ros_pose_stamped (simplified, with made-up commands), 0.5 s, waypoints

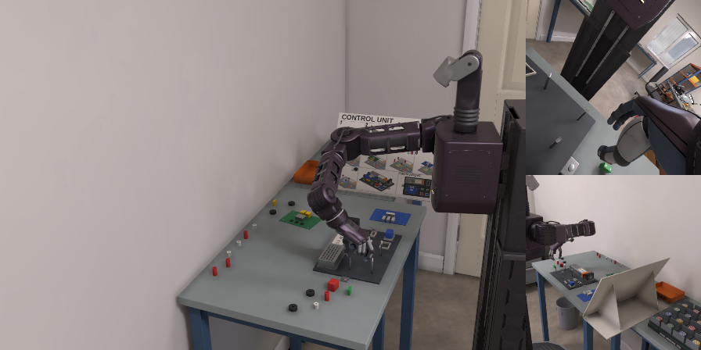R 327 125 95, -1 0 -100, -98 19 1, 33, tips 13 16 104, 20 63 105, 6 62 105, -9 34 55, -18 33 50. Base. Camera 268 1549 992, 20 -89 -41, -98 -20 -5
pose: {position: {x: 0.3275, y: 0.1250, z: 0.0945}, orientation: {x: 0.637, y: -0.771, z: -0.004, w: 0.006}}
gripper: {position: 0.0333}
thumb: {thumb_x: 0.0127, thumb_y: 0.0164, thumb_z: 0.1042}
index: {index_x: 0.0202, index_y: 0.0625, index_z: 0.1054}
middle: {middle_x: 0.0055, middle_y: 0.0621, middle_z: 0.1054}
ring: {ring_x: -0.0085, ring_y: 0.0341, ring_z: 0.0553}
little: {little_x: -0.0183, little_y: 0.0330, little_z: 0.0500}
base: {forward: 0.0000, left: 0.0000, turn_left: 0.000}

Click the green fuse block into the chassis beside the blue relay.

pose: {position: {x: 0.3478, y: 0.1807, z: 0.0606}, orientation: {x: 0.640, y: -0.769, z: 0.000, w: 0.000}}
gripper: {position: 0.0338}
thumb: {thumb_x: 0.0126, thumb_y: 0.0165, thumb_z: 0.1042}
index: {index_x: 0.0202, index_y: 0.0626, index_z: 0.1054}
middle: {middle_x: 0.0058, middle_y: 0.0626, middle_z: 0.1055}
ring: {ring_x: -0.0086, ring_y: 0.0345, ring_z: 0.0552}
little: {little_x: -0.0177, little_y: 0.0332, little_z: 0.0492}
base: {forward: 0.0002, left: 0.0002, turn_left: 0.000}
